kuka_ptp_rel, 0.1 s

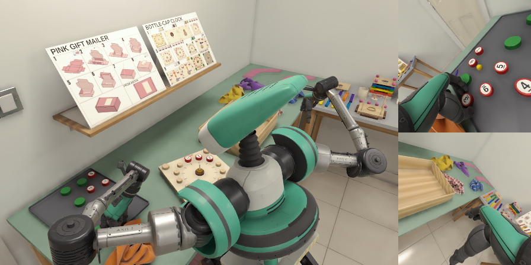R joints 125 138 -67 125 -100 96 -151, 223 -587 207, 1 2 -100, 65 -76 -1, 96, tips 15 -12 123, 21 106 124, 4 106 125, -13 107 122, -28 104 102. L joints 124 67 -115 131 71 -111 148, 418 313 21, -1 0 -100, -5 -100 0, 38, tips 15 -20 124, 24 -73 125, 6 -73 125, -10 -40 66, -21 -39 59. Torso joints 130. Base. Camera -239 528 824, 61 -57 -55, -68 -73 1

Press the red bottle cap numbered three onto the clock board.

L: GRIP(31.3)
L: SET_thumb({thumb_x 0.0, thumb_y -5.5, thumb_z 0.5})
L: SET_index({index_x 0.0, index_y 4.7, index_z 0.0})
L: SET_middle({middle_x 0.0, middle_y 4.1, middle_z 0.0})
